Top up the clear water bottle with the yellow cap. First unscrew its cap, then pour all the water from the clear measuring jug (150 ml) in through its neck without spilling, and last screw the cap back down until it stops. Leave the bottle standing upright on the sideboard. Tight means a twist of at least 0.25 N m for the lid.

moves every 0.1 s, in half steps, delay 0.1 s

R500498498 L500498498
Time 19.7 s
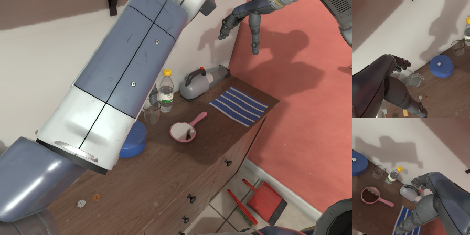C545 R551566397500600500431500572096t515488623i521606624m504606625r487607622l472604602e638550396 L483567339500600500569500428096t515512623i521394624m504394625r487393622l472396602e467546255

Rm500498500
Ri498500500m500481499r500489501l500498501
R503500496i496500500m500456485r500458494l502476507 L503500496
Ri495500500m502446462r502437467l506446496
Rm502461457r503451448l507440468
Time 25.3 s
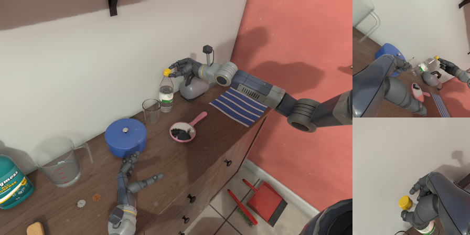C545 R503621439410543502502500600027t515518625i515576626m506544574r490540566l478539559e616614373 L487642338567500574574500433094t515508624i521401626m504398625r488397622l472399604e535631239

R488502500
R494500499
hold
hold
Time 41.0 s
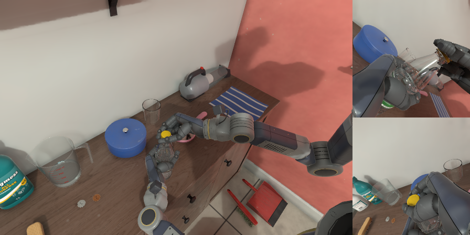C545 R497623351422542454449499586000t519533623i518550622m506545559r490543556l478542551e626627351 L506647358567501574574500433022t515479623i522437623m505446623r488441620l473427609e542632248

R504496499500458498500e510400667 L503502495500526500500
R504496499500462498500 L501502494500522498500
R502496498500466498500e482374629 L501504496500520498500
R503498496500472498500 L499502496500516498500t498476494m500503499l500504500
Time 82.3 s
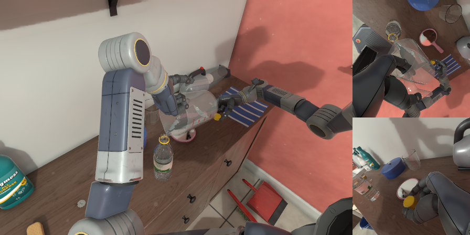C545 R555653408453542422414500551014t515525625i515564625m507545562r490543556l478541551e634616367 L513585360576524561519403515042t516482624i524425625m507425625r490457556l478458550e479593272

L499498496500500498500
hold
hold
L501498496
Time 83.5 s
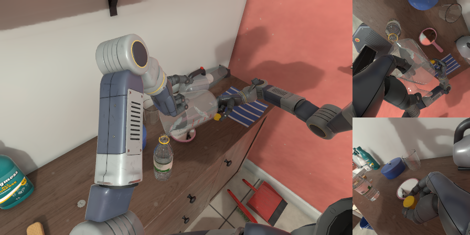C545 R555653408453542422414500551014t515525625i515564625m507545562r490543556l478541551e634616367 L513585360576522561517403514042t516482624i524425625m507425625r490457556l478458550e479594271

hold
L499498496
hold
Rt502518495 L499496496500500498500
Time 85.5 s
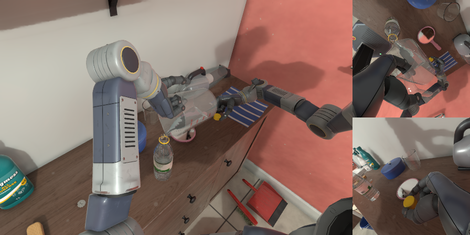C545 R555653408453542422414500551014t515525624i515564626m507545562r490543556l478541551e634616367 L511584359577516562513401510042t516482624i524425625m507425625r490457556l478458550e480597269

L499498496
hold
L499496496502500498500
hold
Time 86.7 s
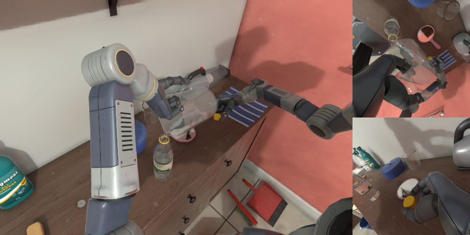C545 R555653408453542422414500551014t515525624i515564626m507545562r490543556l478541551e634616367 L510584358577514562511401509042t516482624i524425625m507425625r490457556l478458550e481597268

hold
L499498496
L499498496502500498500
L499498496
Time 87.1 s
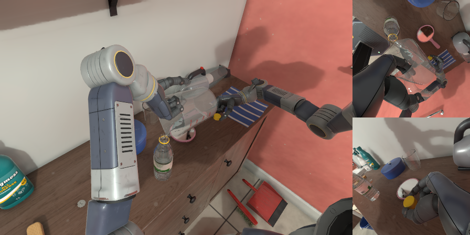C545 R555653408453542422414500551014t515525624i515564626m507545562r490543556l478541551e634616367 L510584358577513562510401508042t516482624i524425625m507425625r490457556l478458550e481598267

L499498496502500498500e497498495
L497496495503500496500
hold
L499498496
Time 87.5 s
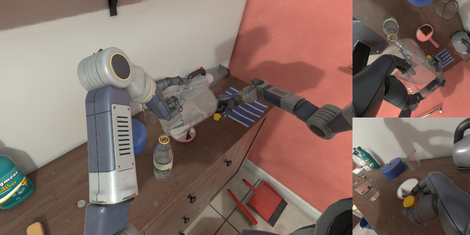C545 R555653408453542422414500551014t515525624i515564626m507545562r490543556l478541551e634616367 L509584357577511562508401506042t516482624i524425625m507425625r490457556l478458550e481598266

L499498496500500498500
L499498496503500496500
L499498494
L499498494502500498500
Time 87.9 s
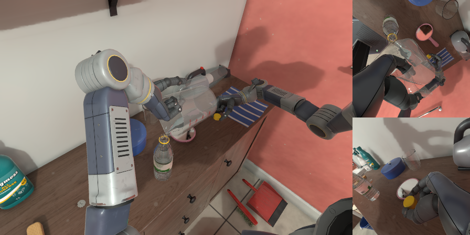C545 R555653408453542422414500551014t515525624i515564626m507545562r490543556l478541551e634616367 L509584357578509562507400505042t516482624i524425625m507425625r490457556l478458550e481599266

L497498495
Rt500518495 L497498495502500498500
hold
L499498496502500498500
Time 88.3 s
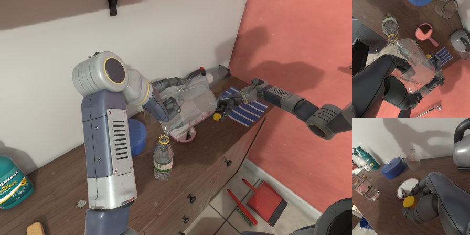C545 R555653408453542422414500551014t514525624i515564626m507545562r490543556l478541551e634616367 L508584357578508562506400504042t516482624i524425625m507425625r490457556l478458550e481600265

L499498496503500496500
L499498496
L497498495500500498500
Rt502517496 L497498493503500496500
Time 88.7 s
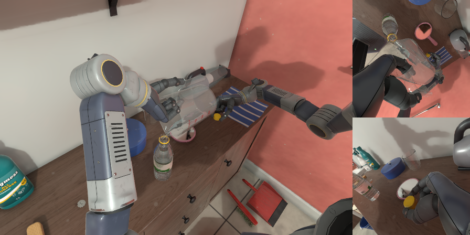C545 R555653408453542422414500551014t514525624i515564626m507545562r490543556l478541551e634616367 L507583356578505563504400503042t516482624i524425625m507425625r490457556l478458550e482600265

L497498493
L495498493503500496500
L495496493503500496500
L495498493503500496500
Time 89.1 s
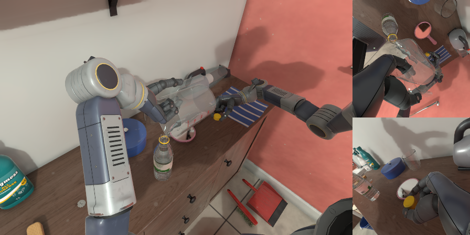C545 R555653408453542422414500551014t514525624i515564625m507545562r490543556l478541551e634616367 L506583355578502563502400502042t516482624i524425625m507425625r490457556l478458550e482601264

L495498493503500495500
L495498493505500495500
Rt503518495 L495498493505500497500
L495498493503500496500
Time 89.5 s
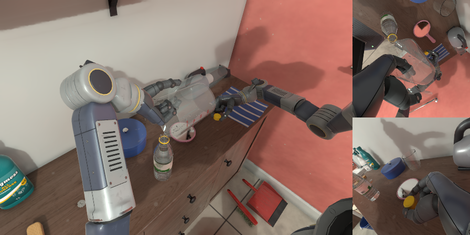C545 R555653408453542422414500551014t514525624i515564625m507545562r490543556l478541551e634616367 L505583354578498563499400499042t516482624i524425625m507425625r490457556l478458550e483603262

L497498493503500496500
R500498498 L497498493503500496500
L497498493503500496500m498518495
L495498493505500495500
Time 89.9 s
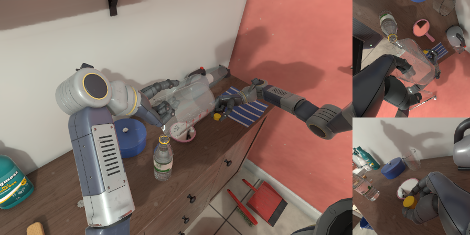C545 R555653408453542422414500551014t516525624i515564626m507545562r490543556l478541551e634616367 L504583353578495563496400497042t516482624i524425625m507425626r490457556l478458550e484604262

L494498491505500495500
L492498490505500495500
L492498490505500493500
L494498491505500493500
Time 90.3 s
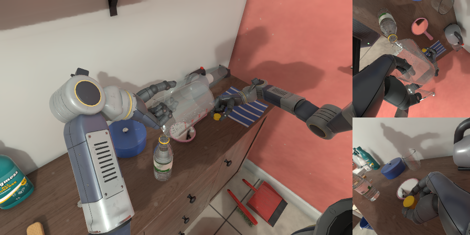C545 R555653408453542422414500551014t516525624i515564626m507545562r490543556l478541551e634616367 L502582352577490562492401493042t516481624i524425625m506425626r490457556l478458550e486606260

L494500491505500495500
L493500493505500495500
L493498493505500493500
L494498491505500493500
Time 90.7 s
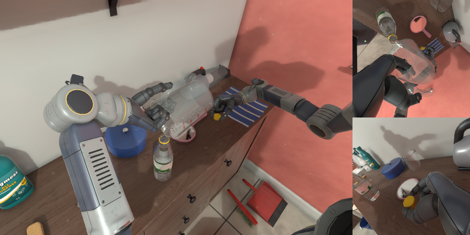C545 R555653408453542422414500551014t516525624i515564626m507545562r490543556l478541551e634616367 L501582351577484562488401490042t516482624i524425625m506425626r490457556l478458550e487608259

L494500491503500495500
hold
L499498496
hold
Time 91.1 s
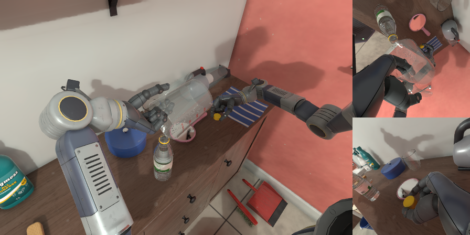C545 R555653408453542422414500551014t516525624i515564626m507545562r490543556l478541551e634616367 L499582350576481562485402489042t516482624i524425625m506425626r490457556l478458550e488609258

hold
L502498498
hold
hold
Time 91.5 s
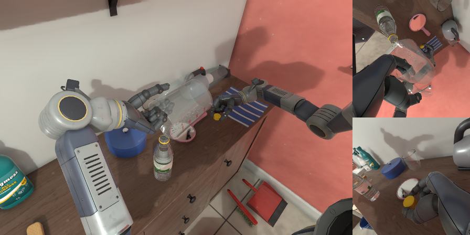C545 R555653408453542422414500551014t516525624i515564626m507545562r490543556l478541551e634616367 L499582350576482562485402489042t516482624i524425625m506425626r490457556l478458550e488609258

hold
L504496501500500502500
L509496504497500505500
L516494509494500509500
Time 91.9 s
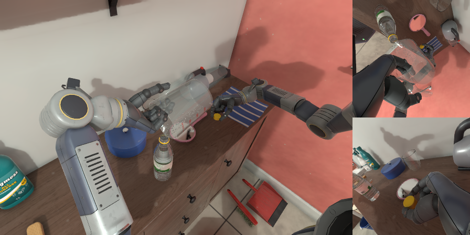C545 R555653408453542422414500551014t516525624i515564626m507545562r490543556l478541551e634616367 L500582350577484562488401490042t516482624i524425625m506425626r490457556l478458550e487608259

Rt500517496 L521490516491500513500
L528490522486500518500
L536492525484500521500e469454531
L541496529481500525500
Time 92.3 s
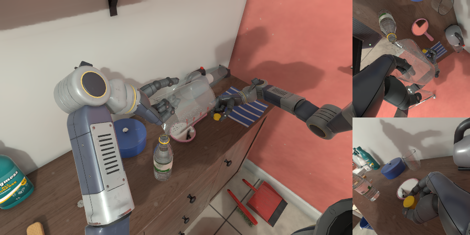C545 R555653408453542422414500551014t514525624i515564625m507545562r490543556l478541551e634616367 L506581356578501563501400500042t516481624i524425625m506425626r490457556l478458550e482601264

L543498529478500526500
Rt502518495 L545500531478500528500
L546504534478500528500
L545510531478500528500
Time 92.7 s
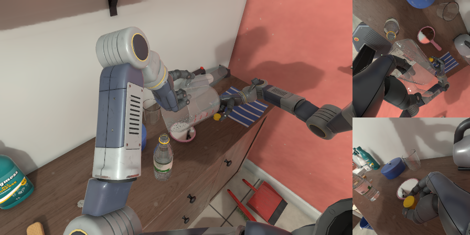C545 R555653408453542422414500551014t514525624i515564626m507545562r490543556l478541551e634616367 L516583363575528560522404518042t516481624i524425626m506425626r490457556l478458550e478588276

L543514529478500528500
L539518528478500528500
L535522531478500528500
L522526543478500528500
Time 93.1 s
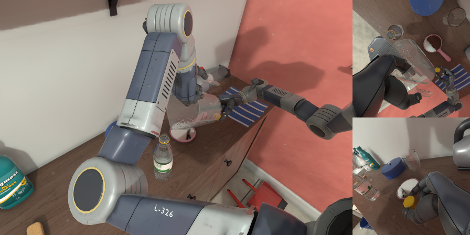C545 R555653408453542422414500551014t514525624i515564626m507545562r490543556l478541551e634616367 L524588371566554552542416534042t516481624i524425626m506424626r490457556l478458550e481577291

L507528555478502528500t501467489
L487532563480504529500e544440568
L467536565480506529500
L450544555480506529500
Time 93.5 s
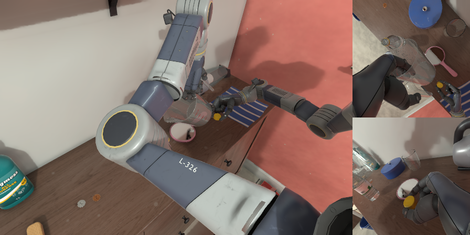C545 R555653408453542422414500551014t514525624i515564626m507545562r490543556l478541551e634616367 L521597384553575539560434545042t514481624i524425626m506424626r490457556l478458550e490565306

L440550543480506529500
L430548523482506531500
L422544503482506531500
L418538484482506531500
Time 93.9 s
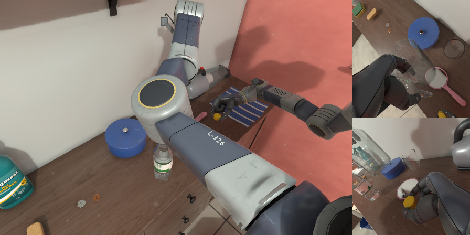C545 R555653408453542422414500551014t514525624i515564626m507545562r490543556l478541551e634616367 L506608390536590524575457550042t514481624i524425626m506424626r490457556l478458550e501560314

L414530469482506531500t504467490m500519494
L413524458484506531500
L412520452484506531500e478502487
L414516450484506527500e474500485
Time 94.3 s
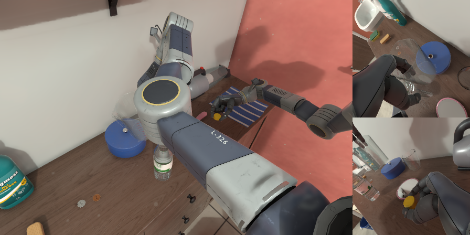C545 R555653408453542422414500551014t514525624i515564626m507545562r490543556l478541551e634616367 L486615382515598509584482551042t514481624i524425626m507424626r490457556l478458550e498561313

Rt503518495 L414512450487506524500e469504480
L410508449490506518500e463502472
L409504447493506513500
L409498447496506507500
